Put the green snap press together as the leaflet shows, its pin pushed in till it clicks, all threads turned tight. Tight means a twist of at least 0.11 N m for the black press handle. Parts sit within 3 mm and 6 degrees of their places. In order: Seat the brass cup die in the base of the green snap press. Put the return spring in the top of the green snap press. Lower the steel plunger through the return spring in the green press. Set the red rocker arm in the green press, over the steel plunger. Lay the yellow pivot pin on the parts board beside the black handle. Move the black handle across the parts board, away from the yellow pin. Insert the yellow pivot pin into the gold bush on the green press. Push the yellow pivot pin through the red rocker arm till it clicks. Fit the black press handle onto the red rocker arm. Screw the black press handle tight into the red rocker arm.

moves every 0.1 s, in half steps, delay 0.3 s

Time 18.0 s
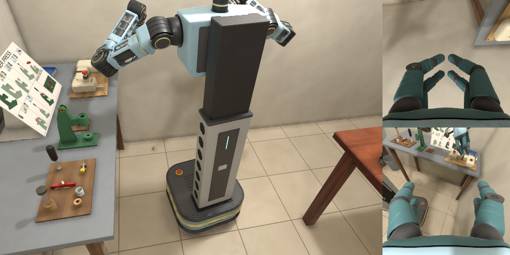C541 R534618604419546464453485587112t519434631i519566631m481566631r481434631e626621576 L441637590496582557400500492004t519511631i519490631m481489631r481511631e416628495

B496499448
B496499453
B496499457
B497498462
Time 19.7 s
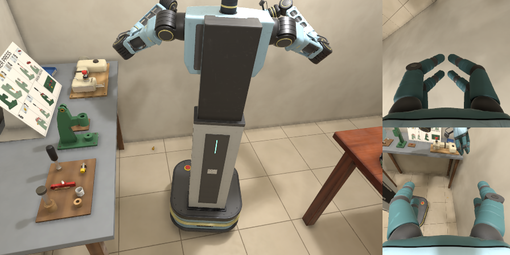C541 R577618593411546496488485598112t519434631i519566631m481566631r481434631e654621530 L485637613517582555404500529004t519511631i519490631m481489631r481511631e428628536

Le566566506
Le574566507
Le568554506
hold
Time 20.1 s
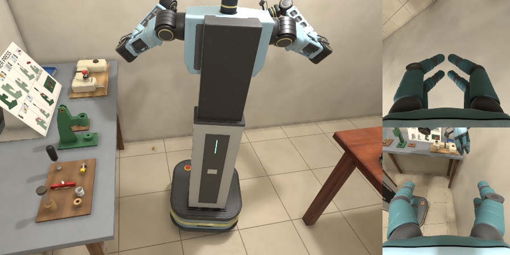C541 R577618593411546496488485598112t519434631i519566631m481566631r481434631e654621530 L485637613517582554404500529004t519511631i519490631m481489631r481511631e432633537

hold
hold
hold
hold
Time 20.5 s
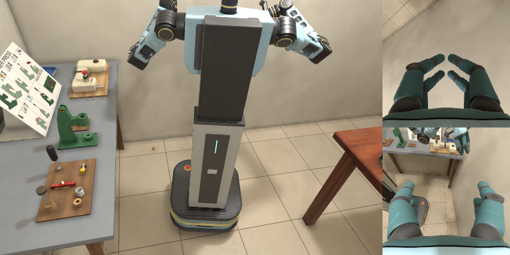C541 R577618593411546496488485598112t519434631i519566631m481566631r481434631e654621530 L486637613517582554404500529004t519511631i519490631m481489631r481511631e443643537

R499504497 L499502497
R499510497e499512502 L499510497e504512501
R499518497e499522502 L499518497e504522501
R501526498e499532504 L501528498e503532503
R501536498e499538502 L500536500e501538503
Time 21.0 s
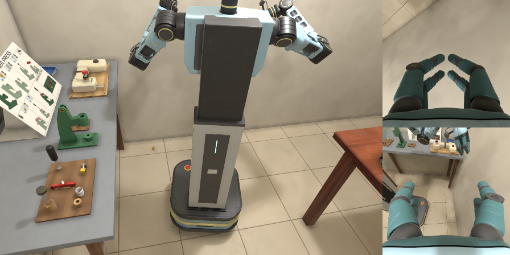C541 R577618593411546496488485598112t519434631i519566631m481566631r481434631e654621530 L486637613517582555404500529004t519511631i519490631m481489631r481511631e443643537

R499546497e499546502 L501546498e502546501
R499554497e500552500 L499552497e501550498
R499560497e498554499 L499560497e500554494
R499558497e498554499 L499558497e500552496
